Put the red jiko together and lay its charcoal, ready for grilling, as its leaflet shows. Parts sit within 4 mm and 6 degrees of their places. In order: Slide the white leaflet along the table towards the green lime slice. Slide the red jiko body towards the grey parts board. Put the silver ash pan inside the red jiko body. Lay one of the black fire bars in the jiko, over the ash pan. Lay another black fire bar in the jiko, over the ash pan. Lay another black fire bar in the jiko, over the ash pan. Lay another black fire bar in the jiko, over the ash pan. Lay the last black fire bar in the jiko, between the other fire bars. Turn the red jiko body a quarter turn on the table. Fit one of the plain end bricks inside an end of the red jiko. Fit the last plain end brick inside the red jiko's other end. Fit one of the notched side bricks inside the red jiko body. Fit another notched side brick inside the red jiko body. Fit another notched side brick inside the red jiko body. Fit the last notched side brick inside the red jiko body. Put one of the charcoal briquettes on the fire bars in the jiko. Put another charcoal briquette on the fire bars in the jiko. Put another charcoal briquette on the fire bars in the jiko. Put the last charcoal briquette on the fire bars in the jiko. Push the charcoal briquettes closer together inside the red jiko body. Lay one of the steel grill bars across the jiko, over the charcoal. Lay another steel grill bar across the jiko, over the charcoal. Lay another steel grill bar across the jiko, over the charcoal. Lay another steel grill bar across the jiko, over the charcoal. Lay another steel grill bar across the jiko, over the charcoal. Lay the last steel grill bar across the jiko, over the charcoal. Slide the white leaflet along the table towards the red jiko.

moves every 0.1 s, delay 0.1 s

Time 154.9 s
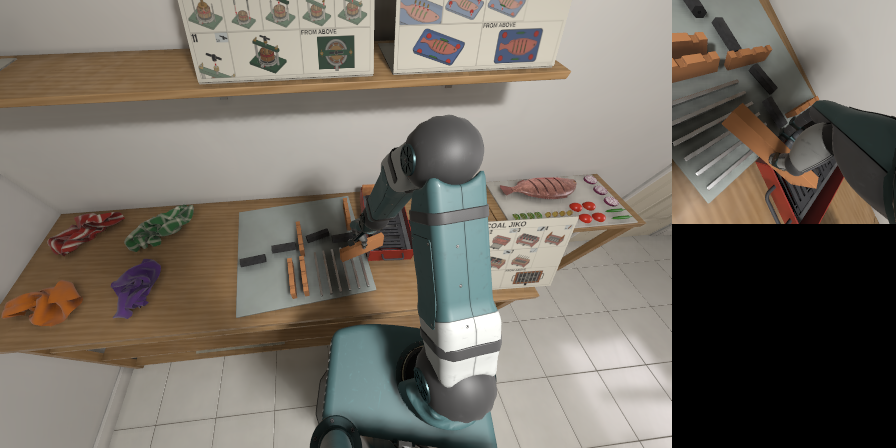C554 R525688368519596479464527589014t515532624i521561626m504561625e533549319 E507555

R568493515504523502500
R558494512503519502500t501512496i500488495
R545495510503514501500
R527497506501508500500
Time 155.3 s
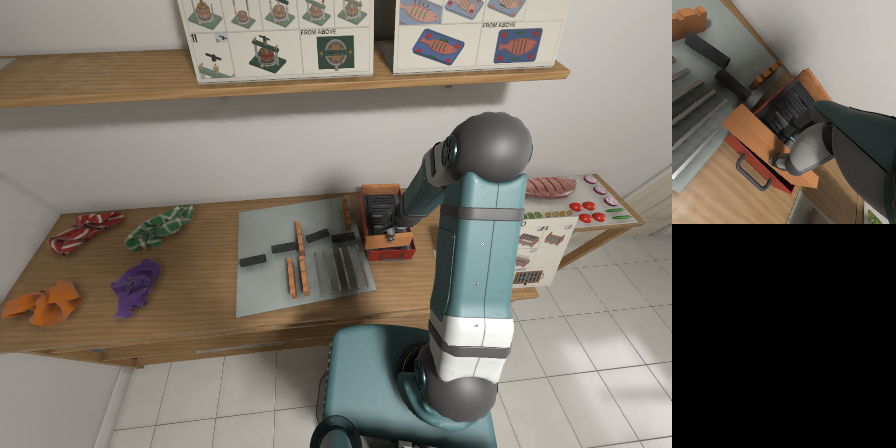C554 R549686373509597479491522597014t515532624i521560625m504561625e547548319 E507555

R512498503
Ri499490496
hold
R501500500
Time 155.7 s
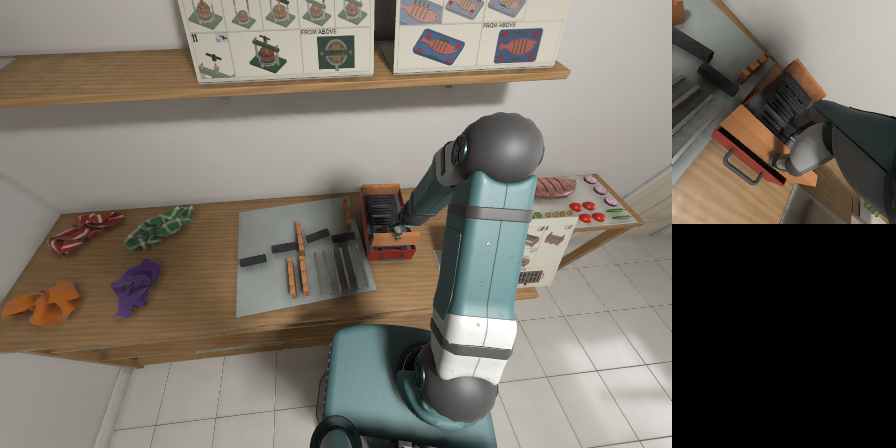C554 R553685374508597479496522598014t515532624i522560625m504561625e551549319 E507555

R503507499501502500500
R504513499502504501500
R503510499
R502503499
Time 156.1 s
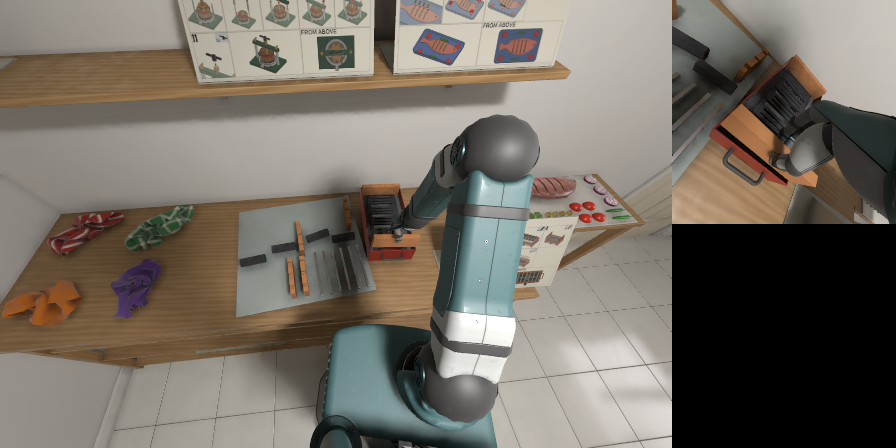C554 R554689374507598480499520598014t515532624i521560625m504561625e551550320 E507555

R501499500500501500500
hold
R500499500
hold
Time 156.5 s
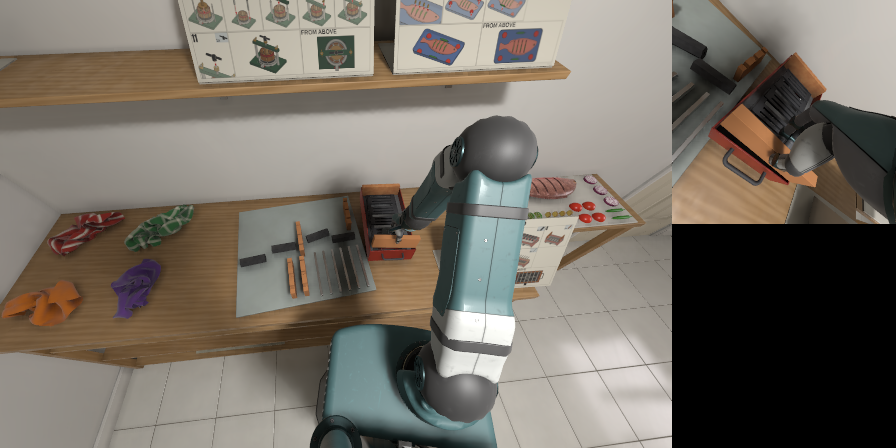C554 R555690374506598480500520598014t515532624i521560625m504561625e552551321 E507555

hold
hold
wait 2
R498502499500499500500
R497505499
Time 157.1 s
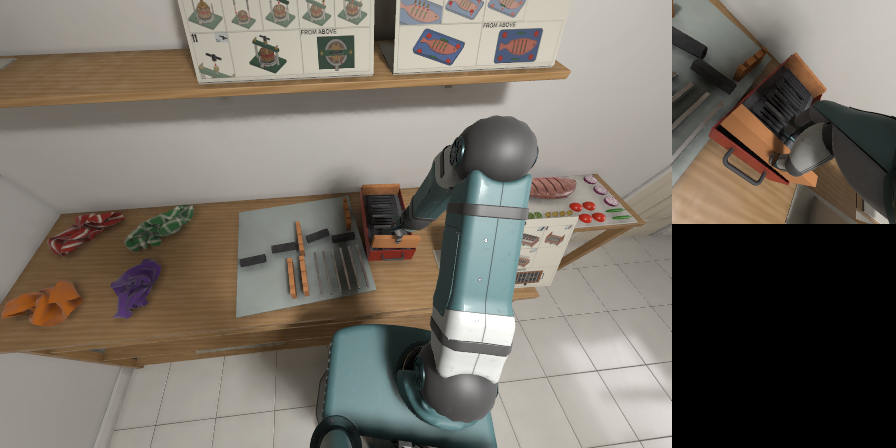C554 R555690374506598480500520598014t515532624i521560625m504561625e552551321 E507555

R498507500
R501506500
R502506500
R501507500
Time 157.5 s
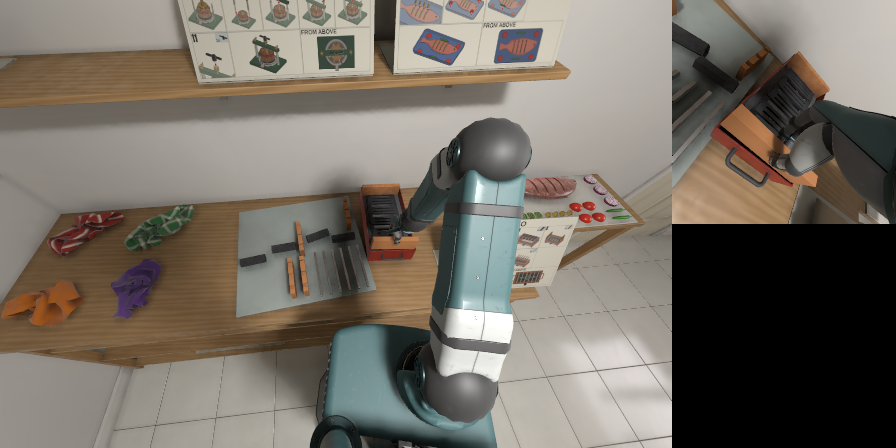C554 R554692373506598480499520598014t515532624i521560625m504561625e552553323 E507555

R500510500
R499513500
R499513498
R499512497
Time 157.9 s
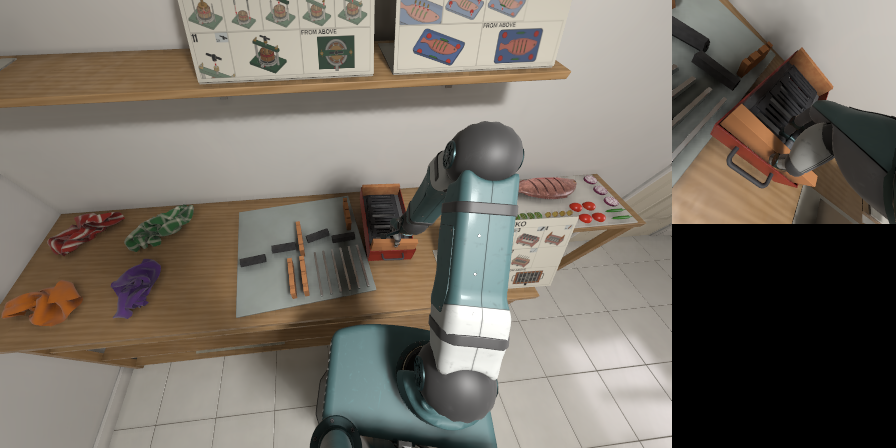C554 R554697374507598480499520598014t515532624i521560625m504561625e552556326 E507555

R499511497
R498512498
hold
R499502500
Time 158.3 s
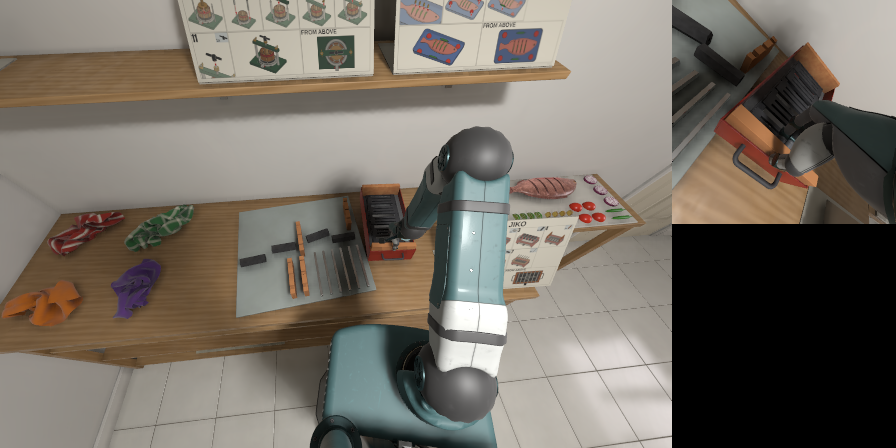C554 R554702373506598480499520598014t515532624i521560625m504561624e552560329 E507555

hold
hold
R500501500t501510497i499492497m501498499
Rt500503499i500497499m500499500
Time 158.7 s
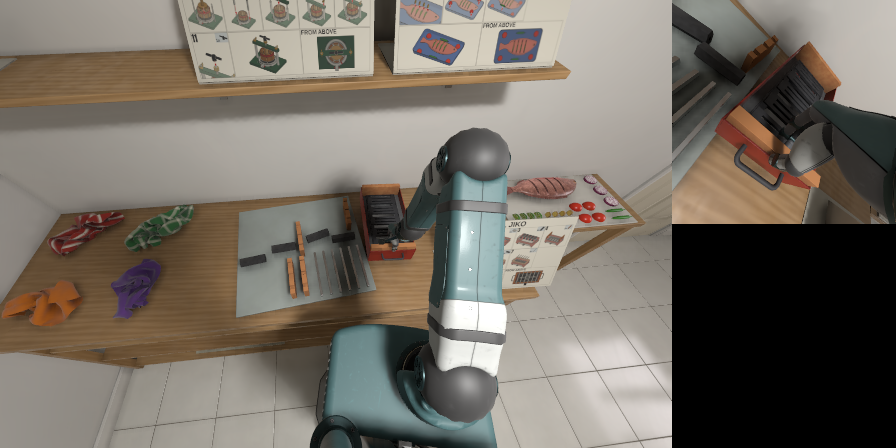C554 R554703373506598480499520598014t515532624i521560625m504561624e552561329 E507555

Rt500499500i500501500m500501500
Rt500497500i500504500m499504500
Rt500496500i500505500m500506500
Rt500495500i500506501m500506501
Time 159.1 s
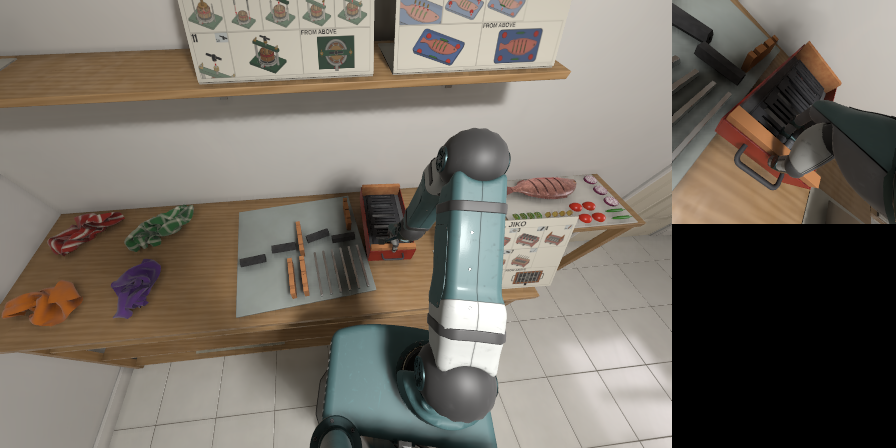C554 R554703373506598480499520598019t515528624i521562625m504563624e552561329 E507555

Rt500497500i500505501
R500492500
R500479500m500501500
R494467498500498500500i500501500
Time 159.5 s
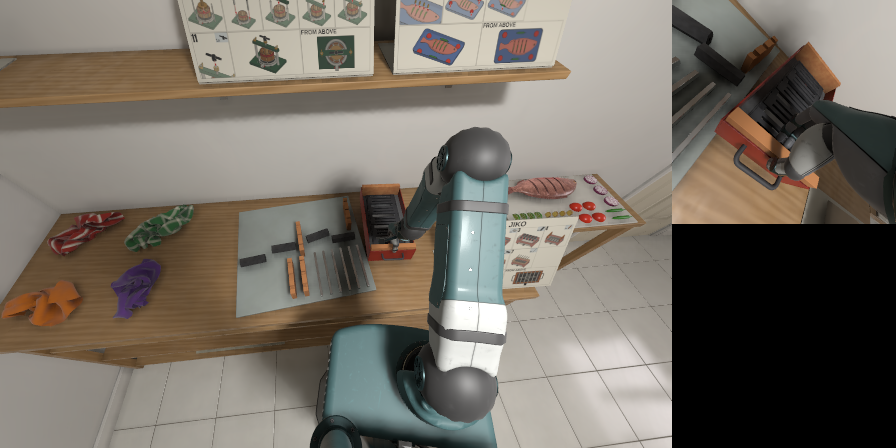C554 R554701373506598480499520598028t515525624i521568626m504568625e552560329 E507555

R484460496499493499500
R468469492497484497500
R452489489496475495500
R440507486496470494500
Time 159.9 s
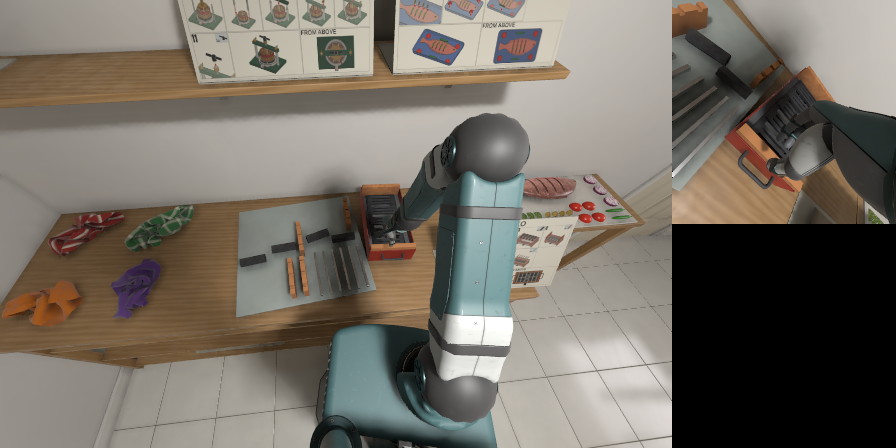C554 R545688371512597480485522596029t515525624i521569626m504568625e547550320 E507555

R435514485496468493500
R435514483497467493500
R434514482497466493500
R434514482497467494500
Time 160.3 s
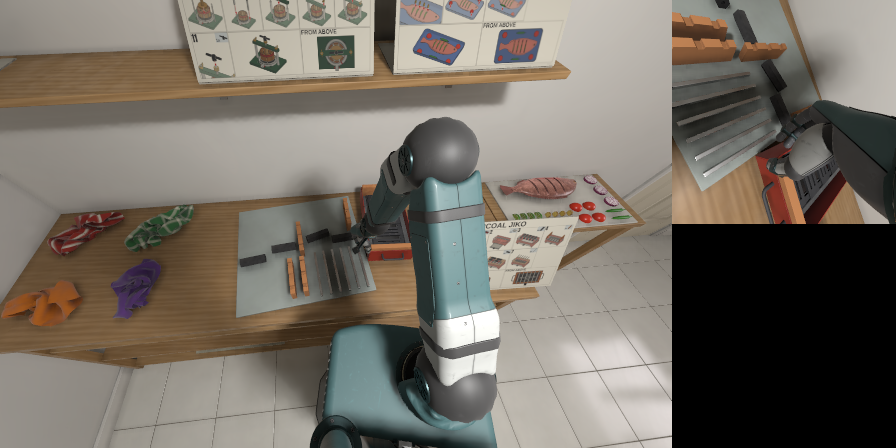C554 R521692365530594485446530579029t515525624i521569626m504568625e533551321 E507555

R433515482498467494500
R433515482498467494500
R434514481498467494500
R435514481499467494500
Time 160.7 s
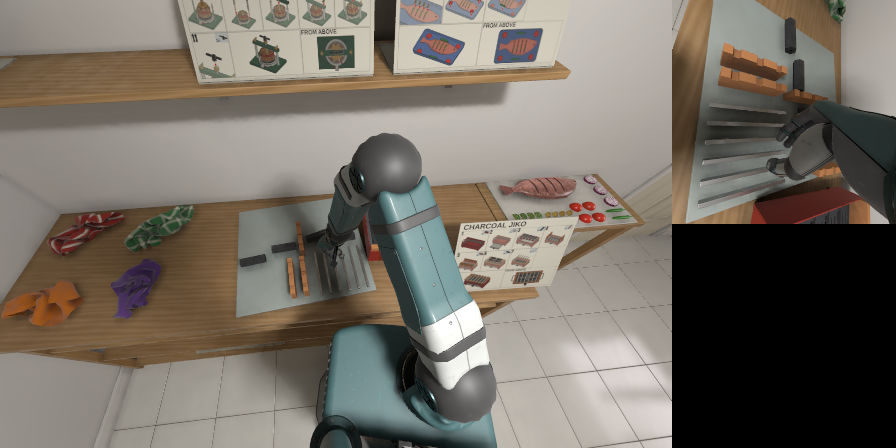C554 R496698359543590499420539545029t515525624i521569626m504568625e516556320 E507555

R435514480499468494500
R436514481499469495500
R438514481500471495500
R446512483500474496500
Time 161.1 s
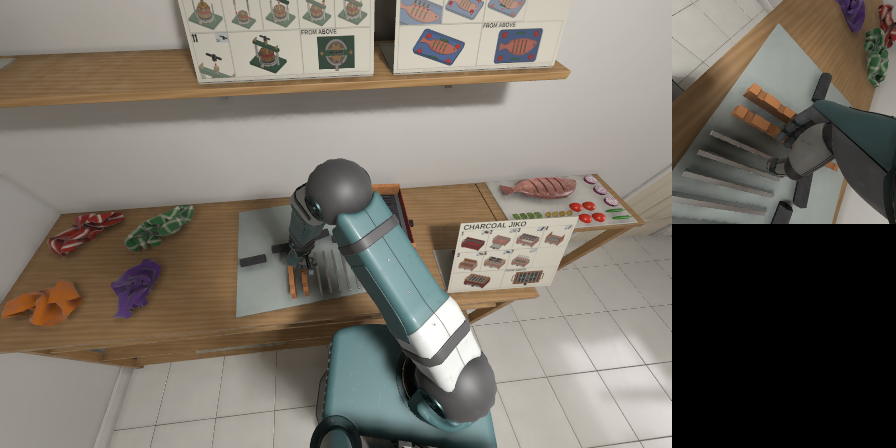C554 R471703352547586518412547506029t515525624i521569626m504568625e500564315 E507555

R456510486500479497500
R471507491500487498500
R486503495500494499500
R496500498
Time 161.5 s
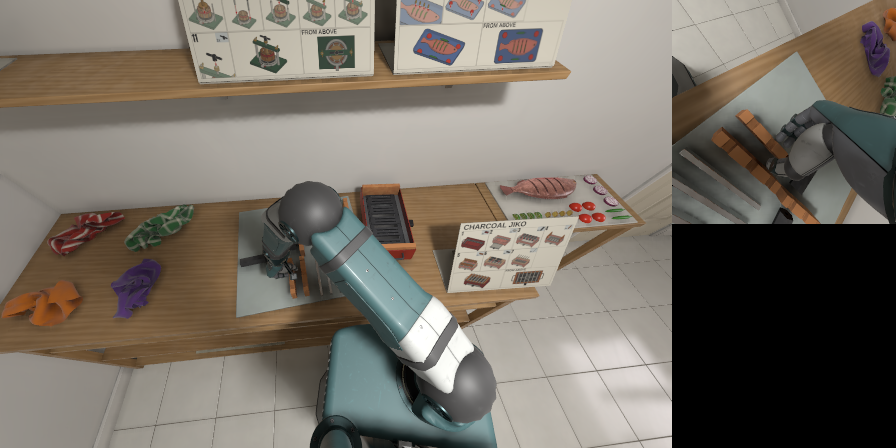C554 R455707348544584530415550484029t515525624i521569626m504568625e489571311 E507555

hold
hold
R514496502501499499500
R530491505501497499500
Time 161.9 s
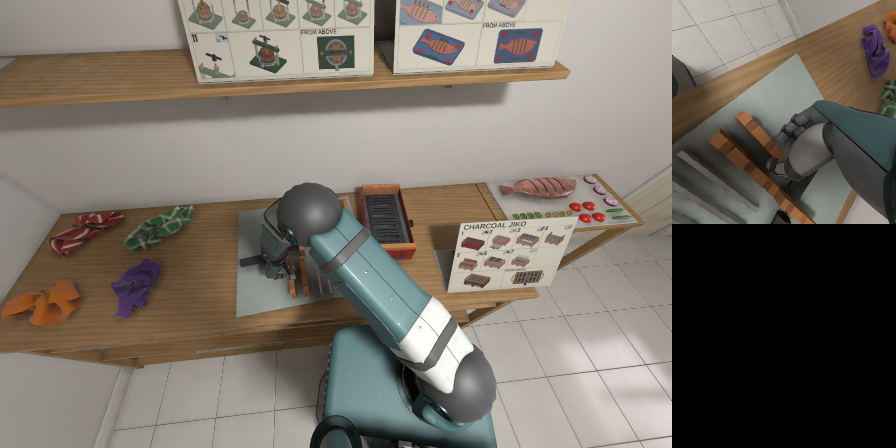C554 R455707348544584530415551483029t515525624i521569626m504568625e488571311 E507555

R547485509502496498500
R557482510501495497500
R563481511501495496500
R566482512501497496500
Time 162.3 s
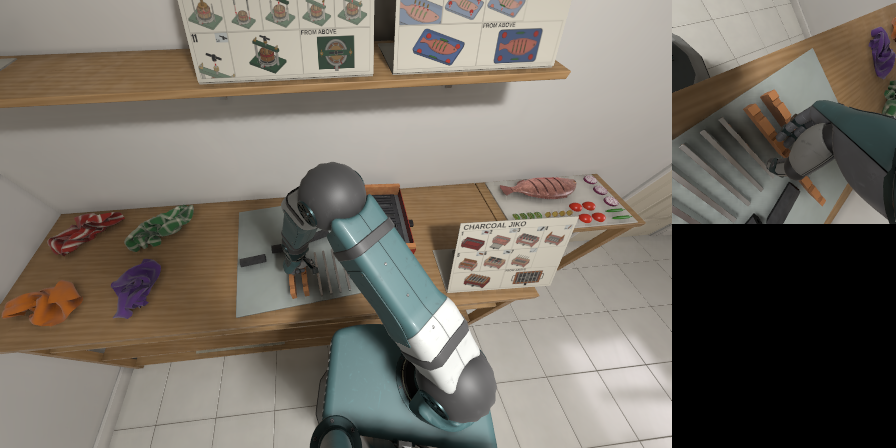C554 R475701351545582535418554479029t515525624i521569626m504568625e497563313 E507555

R568484512501500497500
R569485512501503497500
R570487512500506498500
R570489512500508498500
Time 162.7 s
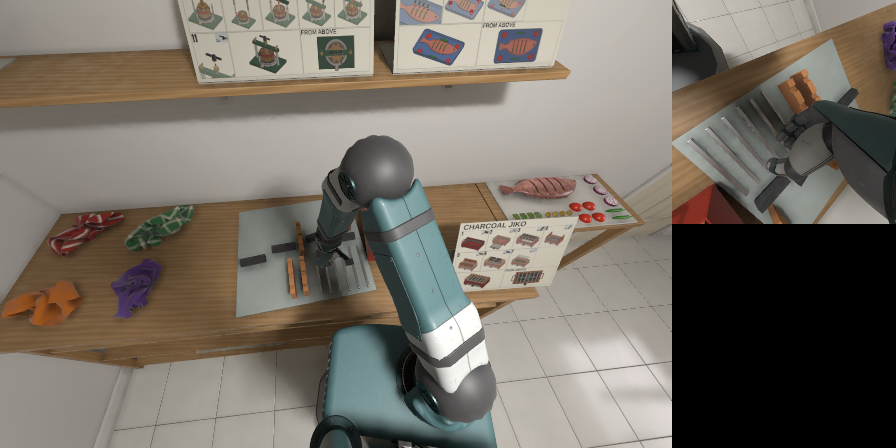C554 R501694355548580536420557481029t515525624i521569626m504568625e512554316 E507555

R570490512500509498500
R571489512500509498500
R571489512500509498500
R571489512499510498500
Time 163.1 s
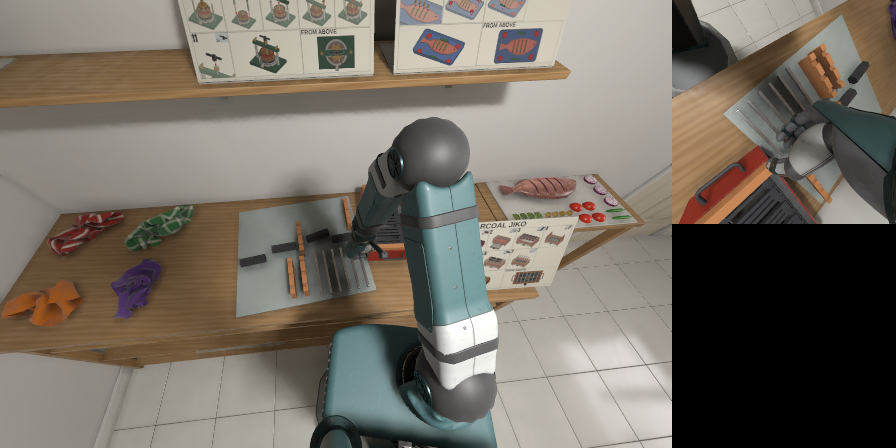C554 R529690360555578530420559490029t515525624i521569626m504568625e529550318 E507555

R570490511499510498500
R566492511500509498500
R549505508500506499500
R529517505500503499500
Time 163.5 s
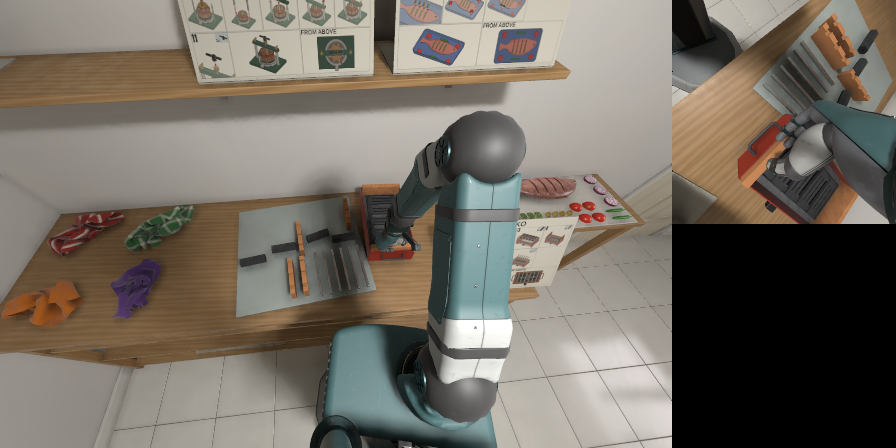C554 R555686363560577522421561500029t515525624i521569626m504568625e544548318 E507555

R513517502
R505507501
hold
hold
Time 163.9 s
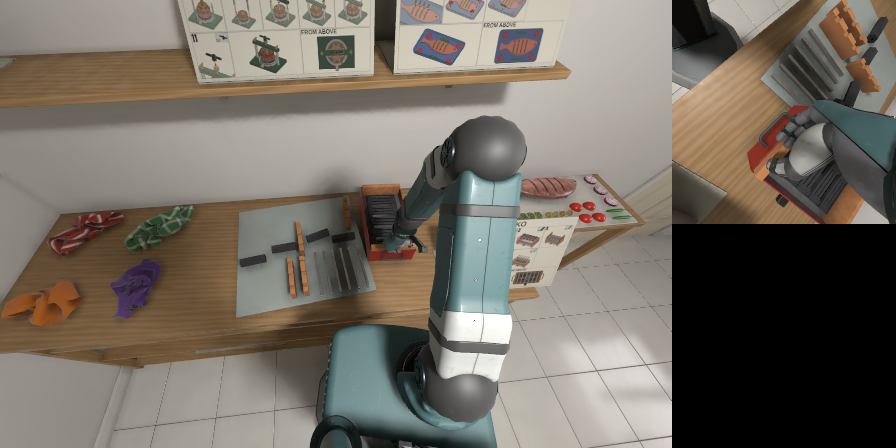C554 R560691364561577521421562501029t515525624i521569626m504568625e548551322 E507555

R500506500
R500512501
R500515501
R500513501
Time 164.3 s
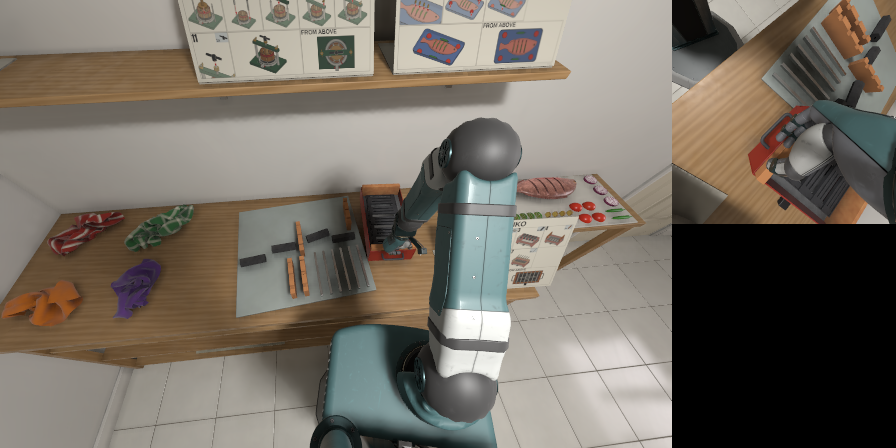C554 R560694364561577521421562501029t515525624i521569626m504568625e549553323 E507555

R499509503
R499502506
R499496504
R500490500
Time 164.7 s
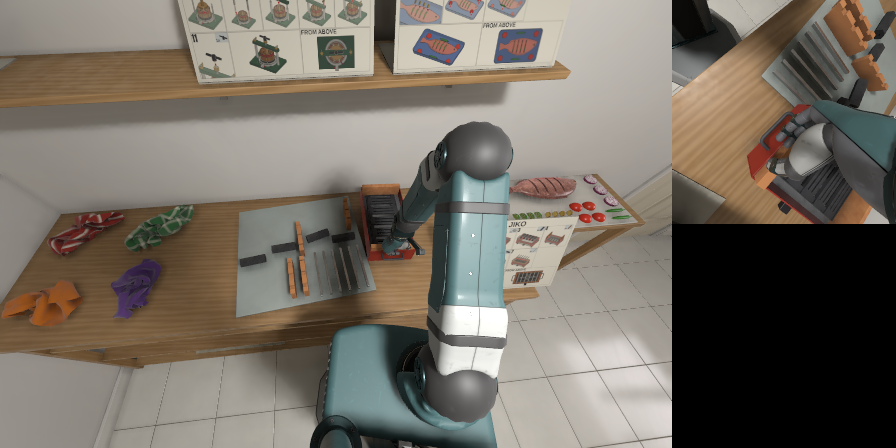C554 R560697366561577521421562501029t515525624i521569626m504568625e549556326 E507555

R500486498
R500484498
R500489500
hold
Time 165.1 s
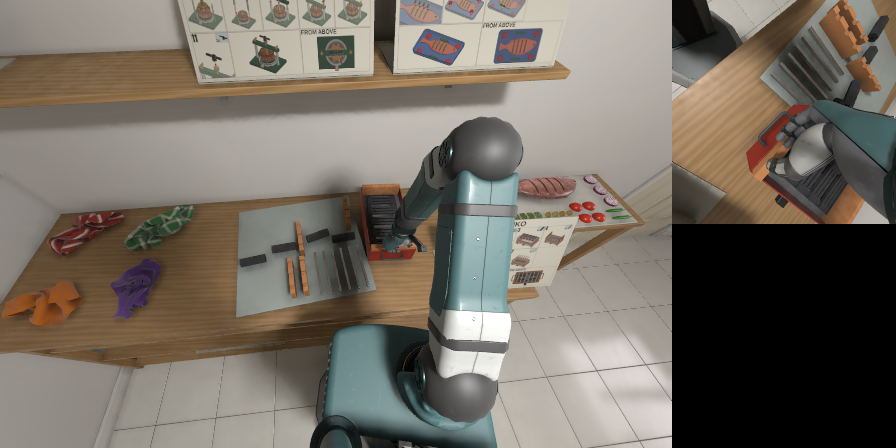C554 R560692365561577521421562501029t515525624i521569626m504568625e548552323 E507555

hold
hold
hold
hold
R498489503t500496500i500505500m500505500
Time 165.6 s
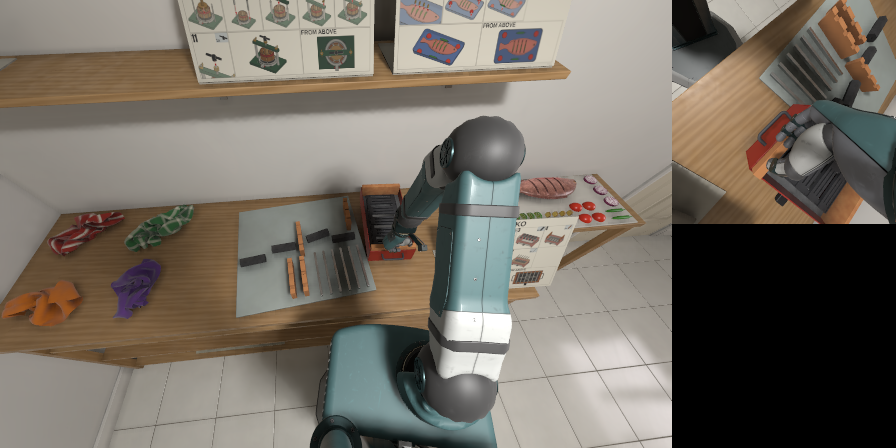C554 R560691365561577521421562501029t515525624i521569626m504568625e548552322 E507555

R493480508500499500500
R482487522500497500500
R471502536500495500500i500501500
R464512546501494501500
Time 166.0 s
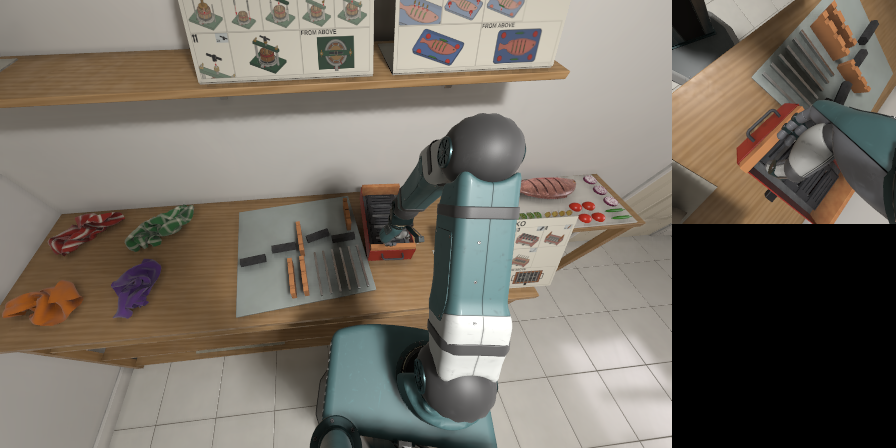C554 R555687372560577523421561499037t515521624i521573626m504573625e546550321 E507555

R461513548501495501500
R460512547501495501500
R460512547501496501500
R460513548501496501500
